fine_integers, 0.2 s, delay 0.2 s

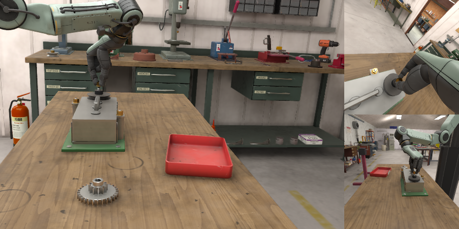R 479 -345 149, 0 1 -100, 54 84 1, 2, tips 19 40 148, 21 70 151, 8 54 76, -13 52 67. Base. Camera -639 -775 364, 95 15 -26, 17 -98 6
47870,-34459,14859,8768,30157,89,242,1921,4048,14836,2142,7033,15051,839,5367,7551,-1340,5158,6729,0,0,0

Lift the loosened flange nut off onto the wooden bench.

47871,-34474,15546,8788,30167,91,0,2076,5235,14475,2342,5738,14642,836,5371,7545,-1339,5167,6732,18,0,1
